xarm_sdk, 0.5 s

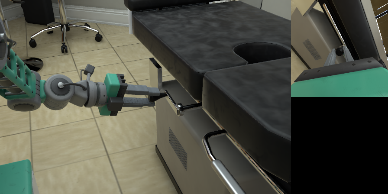R 491 528 435, 96 5 -28, 28 -27 92, 30. Camera 237 -252 896, 25 84 -49, 95 -31 -4
arm.set_servo_cartesian([490.7, 527.9, 435.0, 107.0, -15.8, 88.2])
arm.set_gripper_position(230)

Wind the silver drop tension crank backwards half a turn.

arm.set_servo_cartesian([490.7, 503.8, 484.6, 113.6, -46.8, 75.3])
arm.set_gripper_position(198)
